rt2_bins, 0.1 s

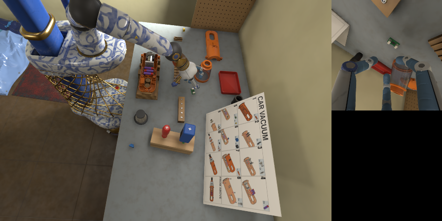R 628 -175 864, 58 6 -81, -20 98 -7, 48, tips 0 -32 147, 28 16 147, -28 16 147. Base. Camera 433 -708 1582, 6 44 -90, 100 4 8

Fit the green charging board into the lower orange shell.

0 130 127 128 133 148 113 169 128 128 128 128 128 128 128 128 128 128 128 128
